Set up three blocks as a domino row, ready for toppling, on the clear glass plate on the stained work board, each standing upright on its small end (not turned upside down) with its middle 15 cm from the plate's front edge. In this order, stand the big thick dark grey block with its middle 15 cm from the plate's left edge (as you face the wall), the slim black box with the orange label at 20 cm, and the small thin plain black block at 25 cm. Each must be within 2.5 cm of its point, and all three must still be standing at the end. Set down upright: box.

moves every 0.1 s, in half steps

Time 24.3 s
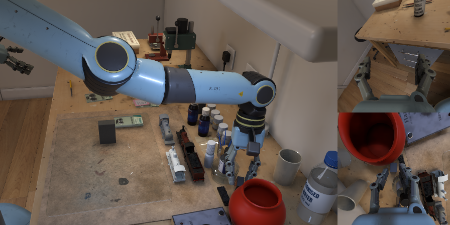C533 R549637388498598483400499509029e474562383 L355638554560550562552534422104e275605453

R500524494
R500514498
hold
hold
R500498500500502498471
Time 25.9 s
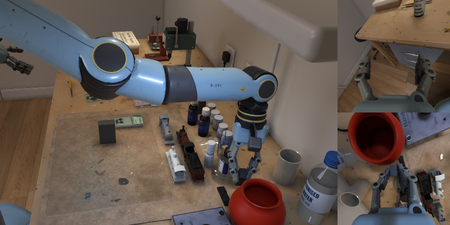C533 R549631387499598482400501509015e474561378 L355638554560550562552534422104e275605453

R498468498
R498482500
hold
hold
hold
R500494500 L500494500
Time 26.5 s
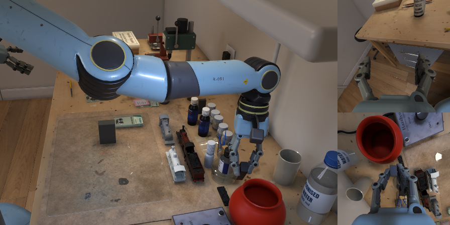C533 R549627387498598483400500509015e474560376 L355638554560550562552534422104e275605453

R500480500e500482500 L500480500e500482500
R500464498e500464500 L500464500e500464500
R500456498e500454502 L498454500e500456500
R498460500e498458504 L498460500e500458500
R500472500e500468504 L500472500e502468500
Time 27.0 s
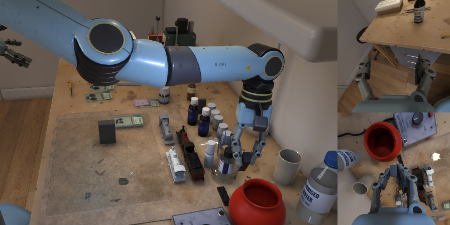C533 R549618387498598483400500509015e474551376 L355629554560550562552534422104e275597453

R500488500
hold
hold
hold
hold
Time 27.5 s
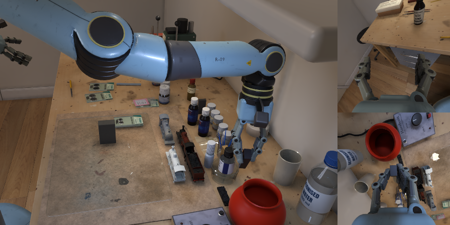C533 R549617387498598483400500509015e474550376 L355628554560550562553534422104e275595452

R488500504500492498500
R474502509498482494500
R459504514494474492500
R449504518494470494500
R445506522494466494500
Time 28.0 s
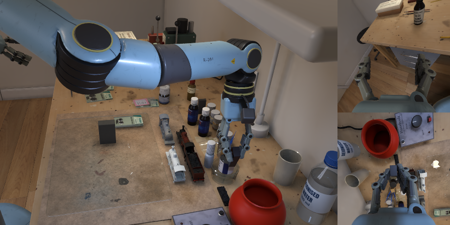C533 R542618389507598479400505492015e470549362 L355628554560550562552534422104e275595452

R443504522494464492500
R443504522494464492500
R443504522492464494500
R443502524492464494500
R443500524494466492500
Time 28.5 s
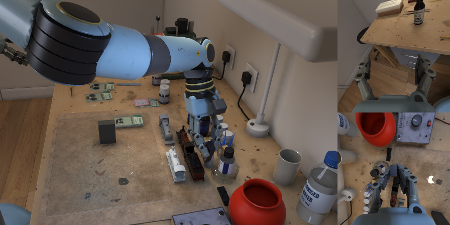C533 R527619395522595476409511460015e468538350 L355628554560550562553534422104e275595452

R443500522494466492500
R443500522492464492500
R445500524492464492500
R445500524492464494500e523434525
R443500524494466494500e523444529
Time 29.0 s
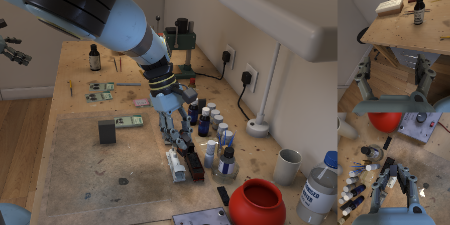C533 R512619401537591479427514433015e473521351 L355628554560550562553534422104e275595452

R441500522494466494500e500496500
R443500522492466492500e468556461
R445500522492464490500e454588452
R445502522492464490500e446594454
R445502522492466490500e438596459
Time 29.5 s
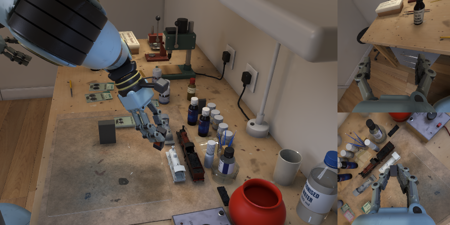C533 R497619407549586487454512412015e466532344 L355627554560550562552534422104e275595452

R445506522494466490500e426600463
R445508522494466490500e417600469
R443510522492466492500
R443514524492466492500
R443518524492466490500
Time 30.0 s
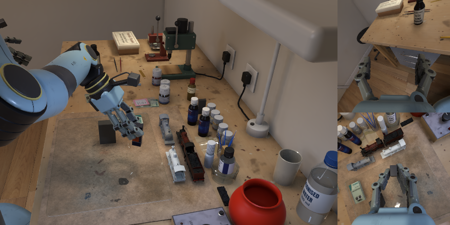C533 R482621413558582498485508402015e443558337 L355628554560550562552534422104e275595452

R443520524494464490500
R443524522494464490500
R443528522492466492500
R441536522494472494500
R445542522496478494500
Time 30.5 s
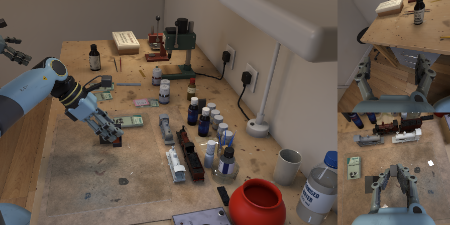C533 R467628419563577511515502401015e409576337 L355628554560550562552534422104e275595452

R457542516498486496500
R472540509
R488532504 L500500500
R496524502
R500512500
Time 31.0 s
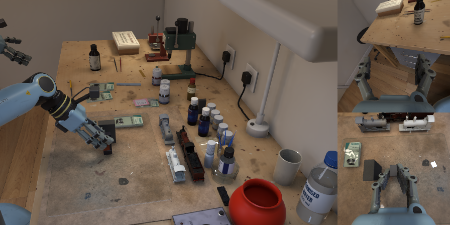C533 R461637422564576514521500402015e392581343 L355628554560550562553534422104e275595452

hold
hold
R500510498500502504511
hold
hold
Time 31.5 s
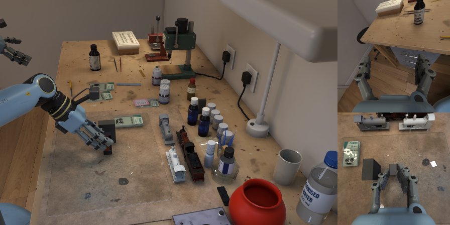C533 R461638422563576513521500402024e392581343 L355628554560550562553534422104e275595452

hold
R498494500
R488474499
R480452497
R484434507500500498500
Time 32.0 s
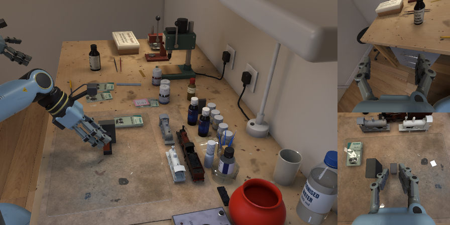C533 R459635422563576513521500402027e390580342 L355628554560550562552534422104e275595452

R501430520500502498500
R536446547502504496500
R567468567502506494500
R581482579500508492500
R583486579500508492500
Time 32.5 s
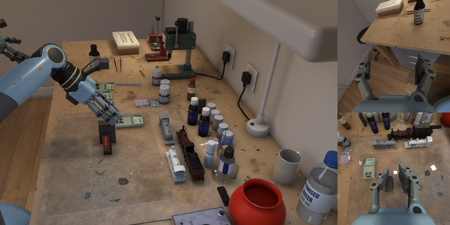C533 R467622432566574512517500402027e399589356 L355628554560550562553534422104e275595452

R581490579502508492500
R581492579502506492505
R581496579502506492500
R581496579502506492500
R581500579502506492500
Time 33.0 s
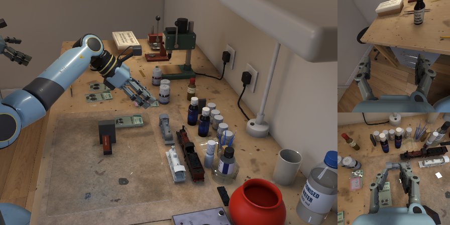C533 R491620455572569507510500401032e413596382 L355628554560550562553534422104e275595452

R581506579502506492500
R581514577502506492500
R579520577502506492500
R573530573502506492500
R567534567502506494500
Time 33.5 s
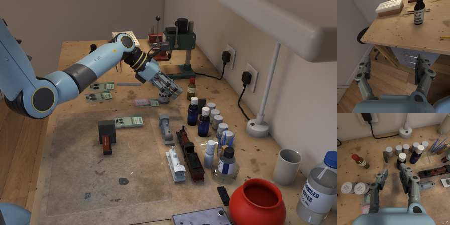C533 R513624476577564503504500400032e425593408 L355628554560550562553534422104e275595452

R552530552502504494500
R533520535
R515512517
hold
hold
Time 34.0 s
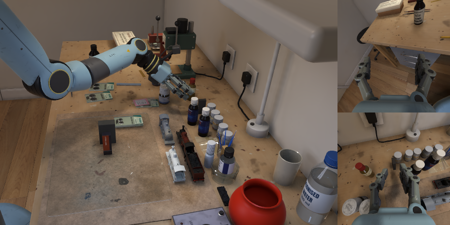C533 R521629484579562502502500400032e430588419 L355628554560550562553534422104e275595452

hold
R514512499498500506505
R530524501499500514500
R540532502499500516500
R540534500499500512500
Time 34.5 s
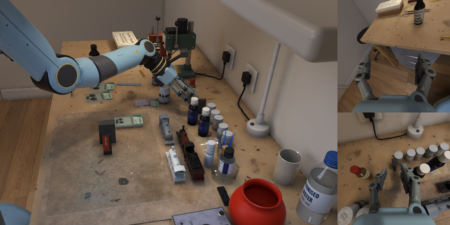C533 R525633484575566501502500400037e435585422 L355628554560550562553534422104e275595452

R534530501500500506500
R528524499
R524522499
R520520499
R512510501
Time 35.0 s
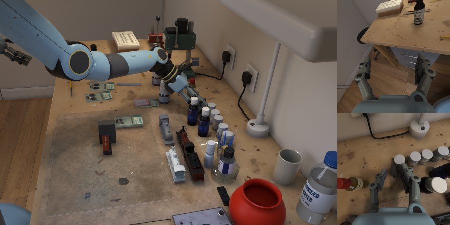C533 R534641485572569501502500400037e442579427 L355628554560550562552534422104e275595452

R502502500
hold
R498500500500500500463
hold
hold
